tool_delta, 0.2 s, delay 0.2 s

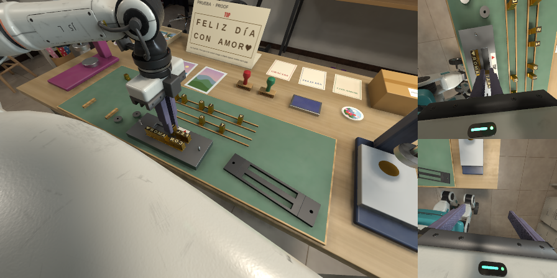R 390 138 -104, 0 100 0, 82 0 -58, 128. L -105 353 313, 0 100 0, 48 0 88, 13. Base. Head 35 53. Camera 1178, 0 80 60, 100 0 0

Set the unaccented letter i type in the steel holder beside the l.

R500500500 L500499504500500500495 B500500500
